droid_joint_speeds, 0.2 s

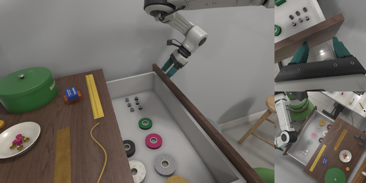R joints -8 89 122 107 -51 -90 39, 740 -167 117, 54 32 -78, 51 -86 0, 70. Torso joints 443. Camera 494 548 551, 42 -69 -59, -88 -47 -7

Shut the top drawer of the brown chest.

[-0.40, 0.20, 0.15, -0.12, 0.07, 0.47, 0.35, 0.25, -0.003]
